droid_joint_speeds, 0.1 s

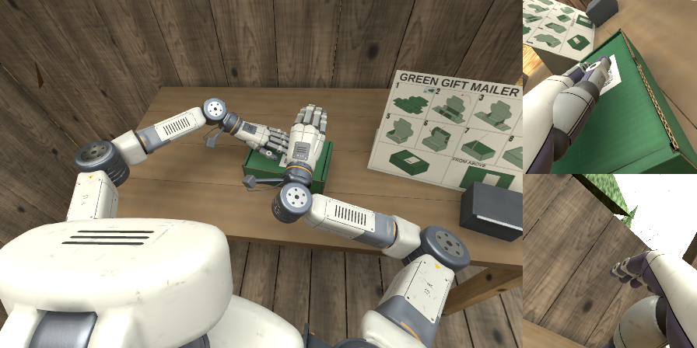R joints 63 30 -68 130 160 93 -111, 568 -70 1028, 85 -2 -53, 53 -2 85, 96, tips 15 -11 123, 21 104 125, 4 106 126, -13 106 121, -28 103 103. L joints 85 34 -91 74 134 -56 -66, 605 55 856, 0 -26 -97, 0 97 -26, 26, tips 55 -104 74, 27 -143 98, 3 -146 109, -18 -144 98, -40 -123 85. Torso joints 565. Base. Camera 62 -140 1533, 56 23 -80, 25 -96 -10

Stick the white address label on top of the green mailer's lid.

[-0.02, 0.00, -0.02, 0.01, -0.04, 0.00, 0.01, 0.00, 0.000, 0.000, 0.000, 0.000, 0.000, 0.000, 0.000, 0.000, 0.000, 0.000, 0.000, 0.000, 0.000, 0.000, 0.000, -0.16, 0.03, -0.04, 0.07, -0.04, 0.15, -0.10, 0.70, 0.000, 0.000, 0.000, 0.000, 0.000, 0.000, 0.002, -0.007, -0.009, 0.000, 0.000, 0.000, 0.000, 0.000, 0.000, 0.013, 0.000, 0.000, 0.00]
